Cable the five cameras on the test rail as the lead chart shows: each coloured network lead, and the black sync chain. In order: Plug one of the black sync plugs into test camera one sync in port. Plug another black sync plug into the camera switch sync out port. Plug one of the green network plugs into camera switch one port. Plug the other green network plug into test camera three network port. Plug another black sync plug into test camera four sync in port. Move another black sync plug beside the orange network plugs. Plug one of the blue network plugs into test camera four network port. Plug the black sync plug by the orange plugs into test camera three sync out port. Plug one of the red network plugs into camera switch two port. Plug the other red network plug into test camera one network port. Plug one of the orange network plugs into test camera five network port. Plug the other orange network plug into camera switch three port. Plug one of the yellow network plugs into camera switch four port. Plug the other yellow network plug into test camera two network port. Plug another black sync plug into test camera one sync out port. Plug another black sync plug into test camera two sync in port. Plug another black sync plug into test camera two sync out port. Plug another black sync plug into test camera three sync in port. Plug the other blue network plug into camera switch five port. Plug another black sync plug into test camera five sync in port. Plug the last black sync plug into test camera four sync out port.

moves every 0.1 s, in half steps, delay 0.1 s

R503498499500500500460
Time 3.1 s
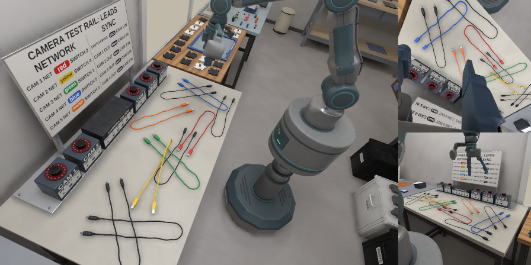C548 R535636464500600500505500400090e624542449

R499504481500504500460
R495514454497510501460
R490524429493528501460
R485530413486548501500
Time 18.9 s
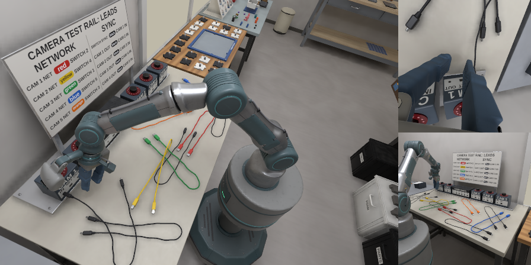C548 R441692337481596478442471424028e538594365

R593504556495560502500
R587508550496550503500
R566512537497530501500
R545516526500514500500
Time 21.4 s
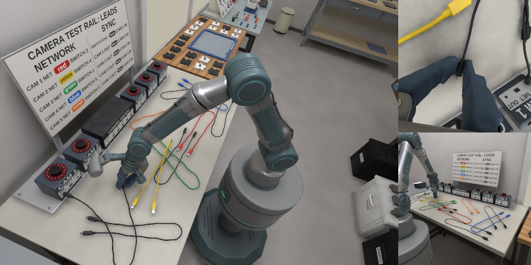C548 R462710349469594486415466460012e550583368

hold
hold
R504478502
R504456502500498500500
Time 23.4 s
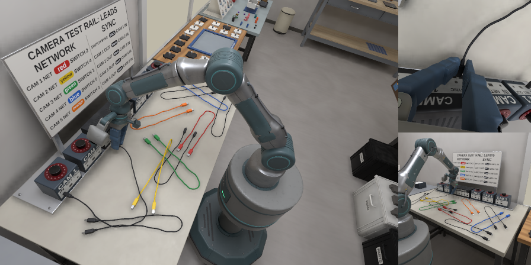C548 R450701387489597478470476408011e539592389

R501496498
R502498496
hold
hold
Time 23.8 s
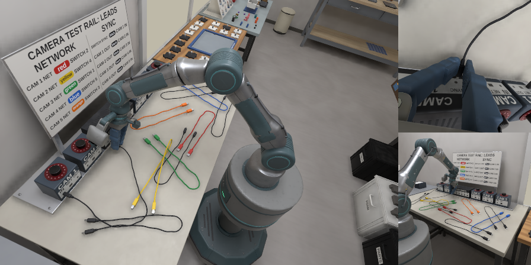C548 R450702387489597478470476408011e539592388

hold
R500496500
R496496500
R493498501499500497500
R495498502
R494498503
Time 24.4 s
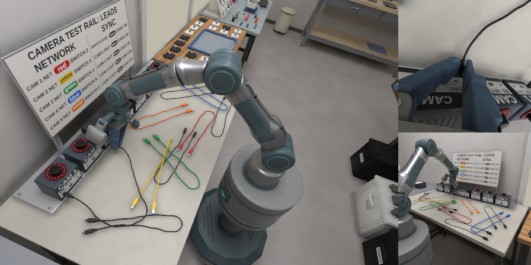C548 R449702387490597478469476408011e538593389

R494496503
R495498502
R490498502
R490498502
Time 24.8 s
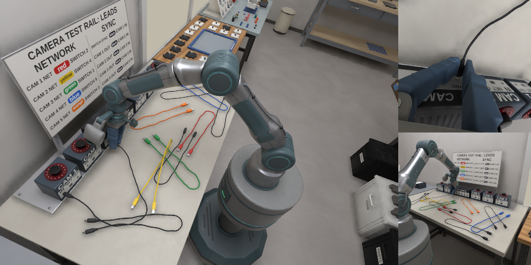C548 R447701388491597478469476408011e537594389

R487498502501500503500
R487498502
R485498503
R485498503
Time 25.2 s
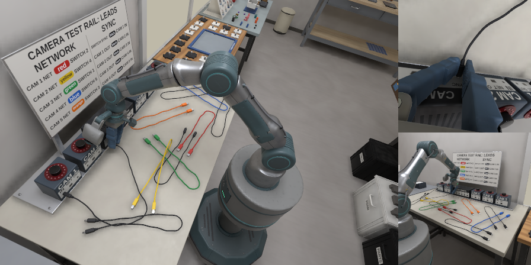C548 R446701388491597478469476408011e536596389

hold
hold
R496498500
R500496500501500503510
R500496500499500502504
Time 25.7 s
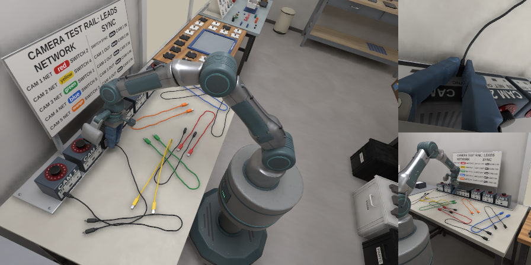C548 R445701388491597478469476408011e535596389

R502494501
R504482500
R508468502501500503519
R531456510499504502500
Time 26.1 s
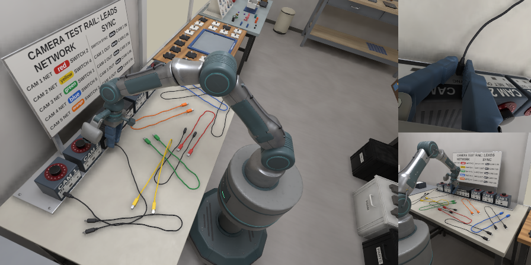C548 R445700389490597478469476408015e536595389

R560452520497512501500
R588466539496524500500
R604486555493534501500
R611498563490542502500
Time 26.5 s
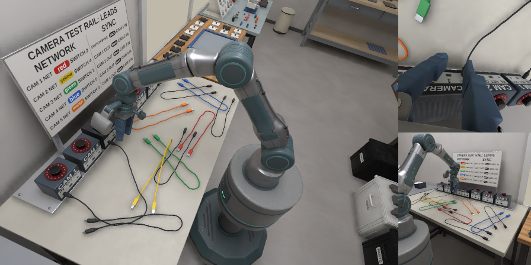C548 R457692393487596477460474412034e548585391

R611502563492544503500
R603510557495538502500
R589518549496528500500
R560530532497518501500
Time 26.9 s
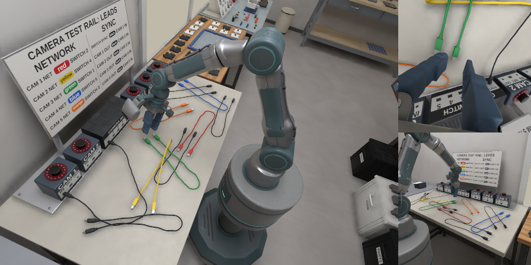C548 R480693407477594476437467430034e566574395

R531538514500508500500
R512526502501502498500
R504508500
hold
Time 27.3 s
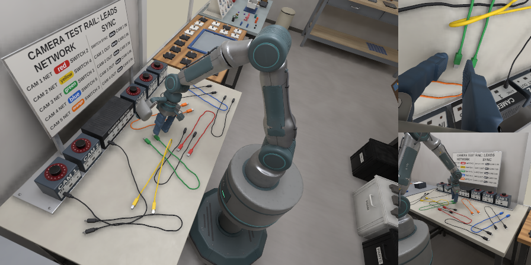C548 R489700411474594477431465437034e568574397

hold
hold
hold
R501512494500500500485
R501526489500502500500
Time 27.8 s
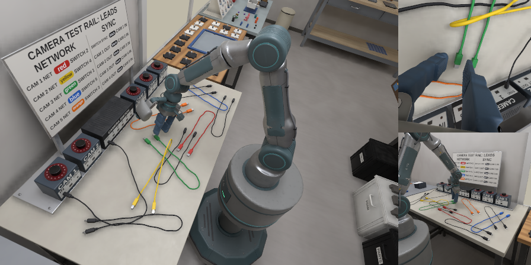C548 R489700412475594477431466436034e568574397

R501532489
R503526490
R501518494
R499514493
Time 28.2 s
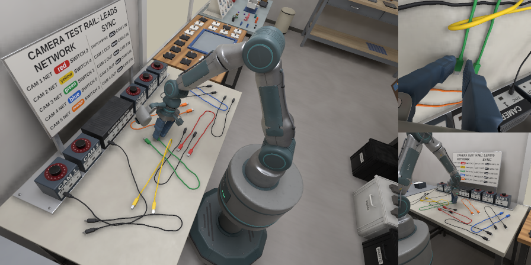C548 R489706410475594477430466437019e564576398

R498512495
R499508497
R503506499
R503504499
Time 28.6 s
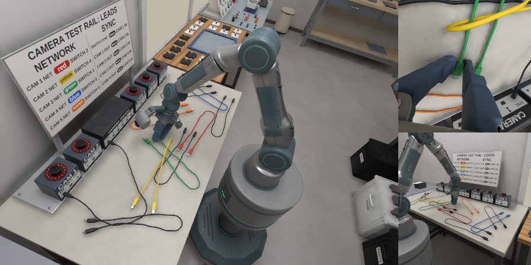C548 R488709409475594477430466437019e562577399

R503504499
R503504499500500500482
hold
R502502496
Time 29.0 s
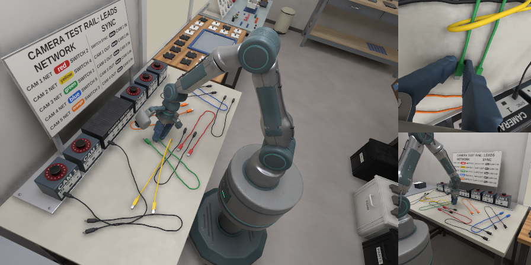C548 R488710409475594477430466437015e562577399

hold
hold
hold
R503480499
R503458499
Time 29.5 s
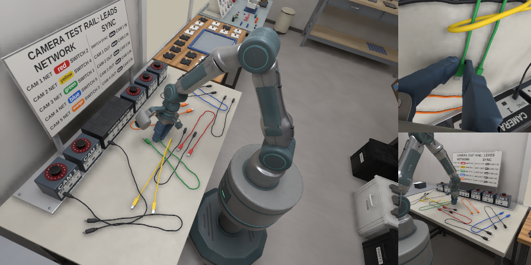C548 R488710409474594477430466437013e562577399

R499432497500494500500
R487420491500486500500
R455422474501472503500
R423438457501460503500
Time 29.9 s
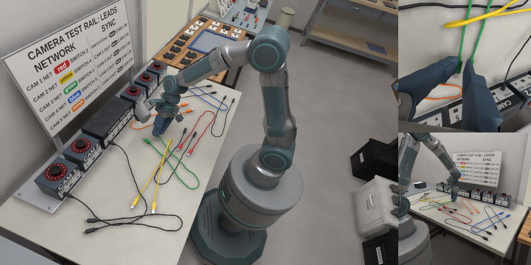C548 R487697409475594476433466434015e568573396

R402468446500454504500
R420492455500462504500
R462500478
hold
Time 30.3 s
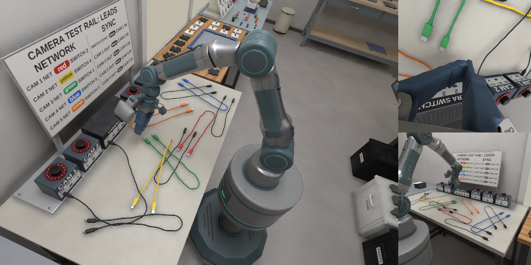C548 R469690400482594471457466417000e558578394

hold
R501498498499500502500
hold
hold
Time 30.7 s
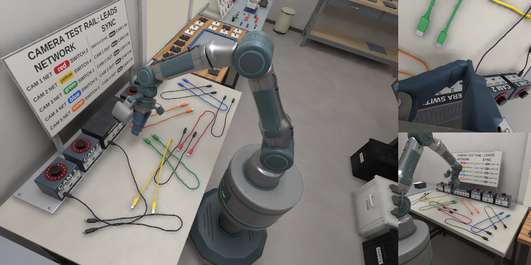C548 R468690399481594470458465416000e557579394

R532502517500508500534
R563508535501516498500
R583516548499532497500
R585528549498544495500
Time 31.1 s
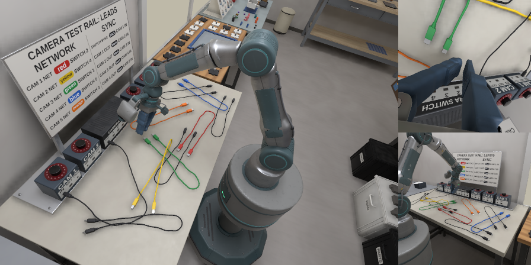C548 R474691403480594471453465419019e562576395

R563538535500534496500
R535542519502518496500
R513528505
R504508500
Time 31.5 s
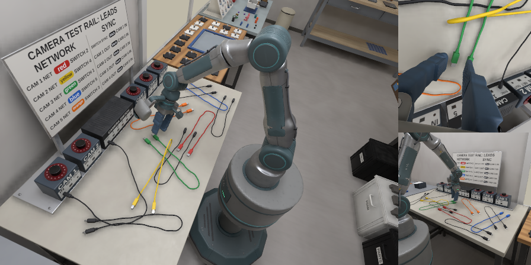C548 R488699411476594475435465433034e567574397

R503498499500500500500
hold
hold
R500512496500502500485
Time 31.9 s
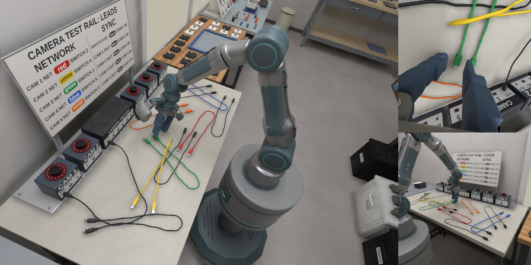C548 R488700411476594476434466433034e567574398

R500526491500504500500
R500530491500504500500
R501524494502504501500
R501520494
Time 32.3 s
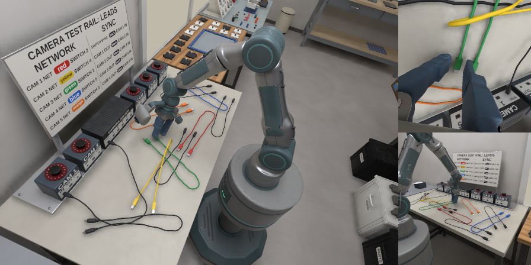C548 R488705410476594476432466435019e564576398

R498514495
R500510496
R499506497
R501506498
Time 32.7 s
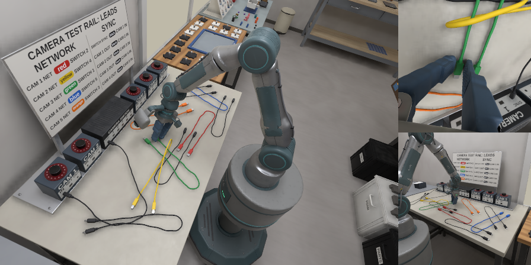C548 R487709409475594477432466435019e562577399

R503506499
hold
hold
hold
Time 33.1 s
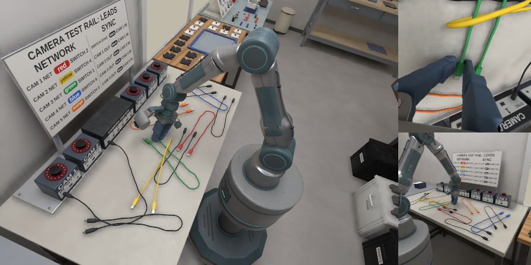C548 R487710409475594477432466435018e561577399

R501504498500500500482
hold
hold
hold
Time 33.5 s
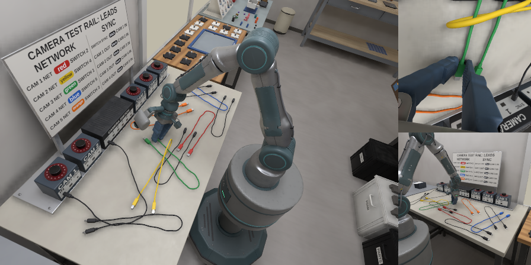C548 R487710409475594477432467435014e561578399

hold
hold
R503482499
R504458500
R501432498499494502500
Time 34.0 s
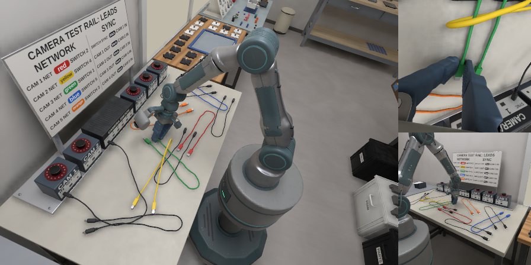C548 R487709409475594477432466435013e562577399

R489418490499488502500
R458422473501474503500
R424436455501460503500
R403468444501454503500
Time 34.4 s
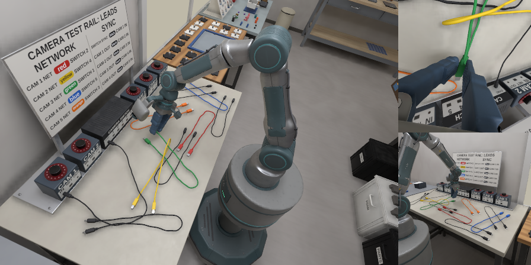C548 R483693407476594475439465428013e567573395

R398498444500454504500
R408524456497464505500
R423542471497476505500
R447548488498488504500
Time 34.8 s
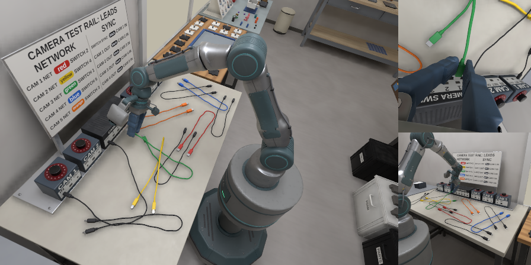C548 R462692397484594469466465413013e551583394

R469544499
R487526502
R497508501501500503500
hold
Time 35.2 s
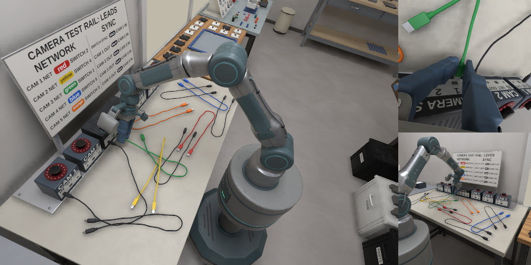C548 R453701395485593467471464411013e542591396

hold
hold
hold
R498498499
R495498502499502497500
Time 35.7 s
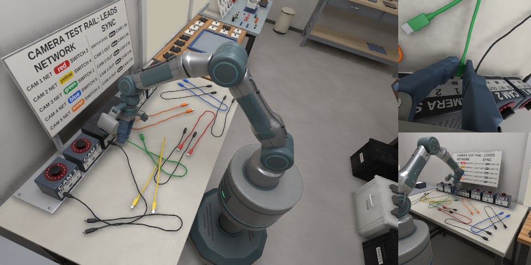C548 R453701395484593468471464411013e542591396

R492498503
R492498503500500500500
R492496503
R493496501
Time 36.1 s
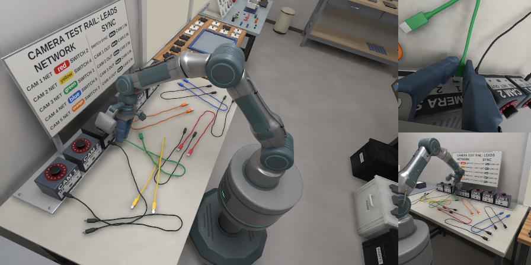C548 R451701396485593467470464411013e540592396

R493498501
R490498502
R489498503
R489498503
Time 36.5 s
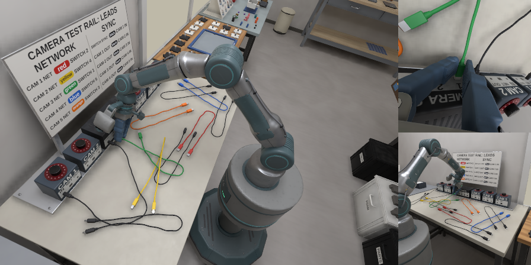C548 R450701397485593467470464411013e539593397

R486498504
R485498503
R485498503
R493498501
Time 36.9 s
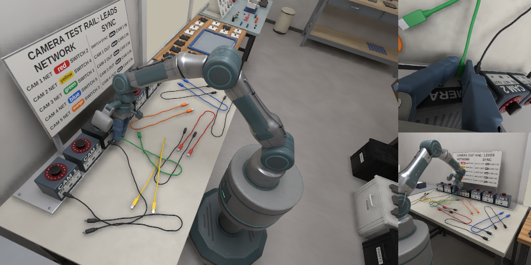C548 R448701397486593467470464411013e538595397

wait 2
R497498501
R500498500501500503510
R500498500501500503504
R500496500
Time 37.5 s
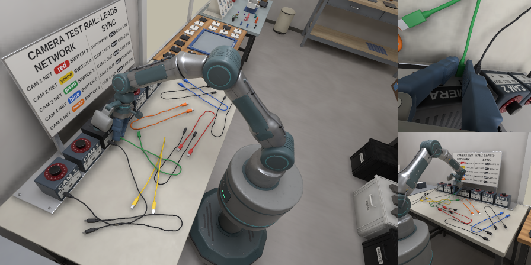C548 R448701397485593467470464412014e538595397

R503482499
R506468501500502500511
R521458507500512500500
R537458515501526498500
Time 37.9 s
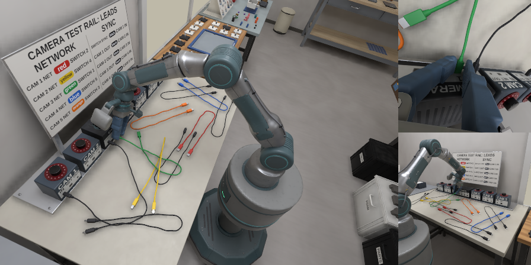C548 R448698398485593468470464412018e540593397

R545466526501546498500
R546484533499562497500
R544496537499568497500
R540502537499566497500
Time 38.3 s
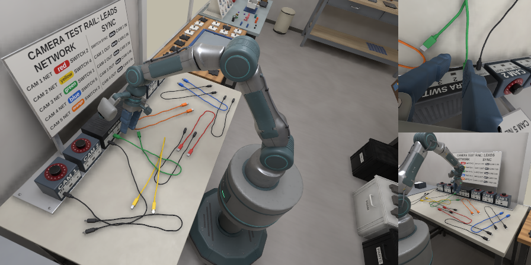C548 R457692403476593474442465426028e551583396

R540504537499562497500
R539506534499554497500
R534512529501536498500
R526516523501520498500
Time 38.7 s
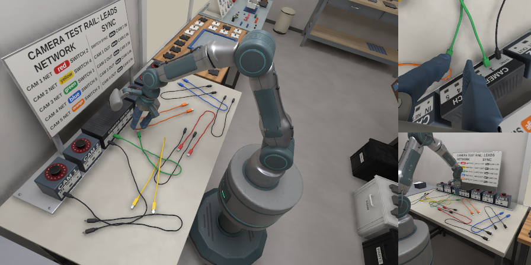C548 R465693411468594485415465461028e559578395

R516512513
hold
hold
hold
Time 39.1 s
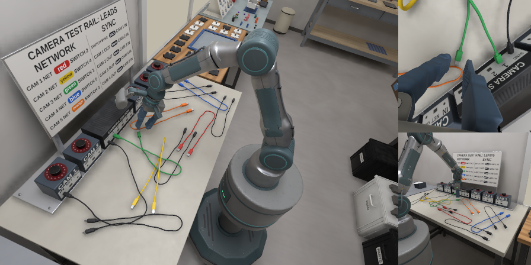C548 R469696415468594488411466469028e560577396

hold
hold
R501496498
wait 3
R500520491500502500490
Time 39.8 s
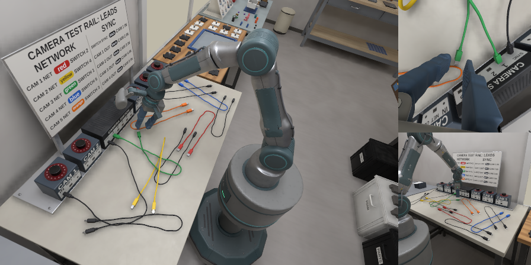C548 R468696414468594488411466468028e560577396

R496542486
R492552485
R496544486502500501500
R498530490
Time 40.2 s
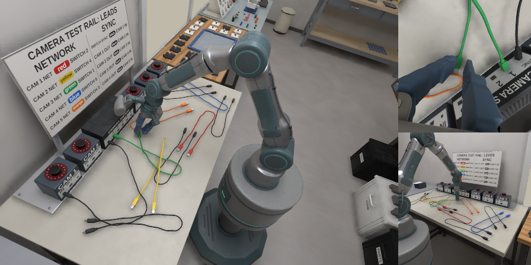C548 R467705412468594489411466469018e556580396

R498516495
R497510496
R499506497
R501506498
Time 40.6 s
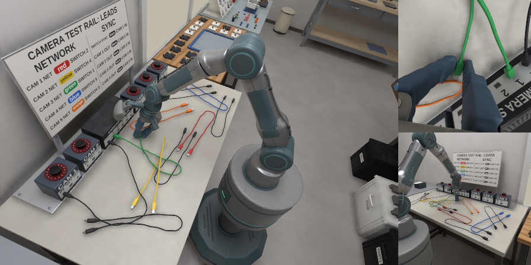C548 R466709411468594489411466469018e553582397

R503506499
hold
R503504499500500500482
hold
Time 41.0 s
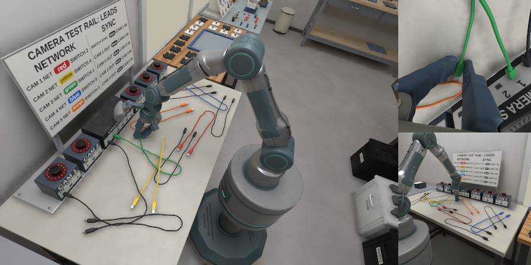C548 R466710411468594489411466469017e552583397

hold
hold
R501500498
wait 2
R503482499
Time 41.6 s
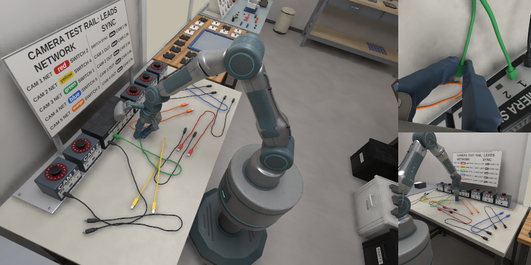C548 R466710411468594489411466469013e552583397

R504460500
R505434503499494502500
R508422511499482502500
R514424537500462500500
